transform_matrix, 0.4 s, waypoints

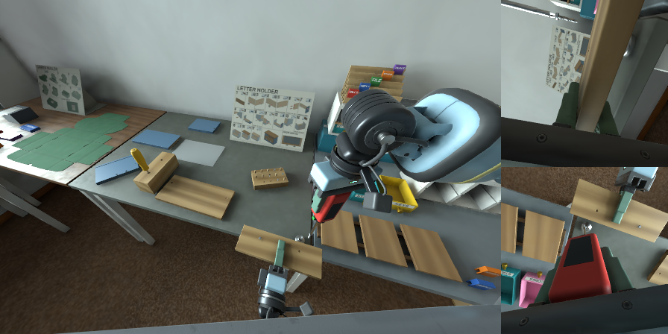R 384 -189 1017, -1 0 -100, -19 98 0, 42. L 370 -107 813, 94 -33 1, 0 -1 -100, 16. Base. Head -3 45. Camera 182 -4 1345, 71 -4 -70, -5 -100 0
right matrix: -0.982 -0.189 -0.009 0.384 -0.189 0.982 -0.004 -0.189 0.009 -0.003 -1.000 1.017; gripper: 0.042
left matrix: -0.334 0.003 0.943 0.370 -0.943 -0.010 -0.334 -0.107 0.008 -1.000 0.006 0.813; gripper: 0.016
base: 0.000 0.000 0.000
head: -0.052 0.778

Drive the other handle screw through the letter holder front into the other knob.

right matrix: -0.982 -0.189 -0.007 0.384 -0.189 0.982 -0.004 -0.189 0.008 -0.003 -1.000 1.018; gripper: 0.032
left matrix: -0.317 0.005 0.948 0.396 -0.948 -0.001 -0.317 -0.122 0.000 -1.000 0.005 0.808; gripper: 0.000
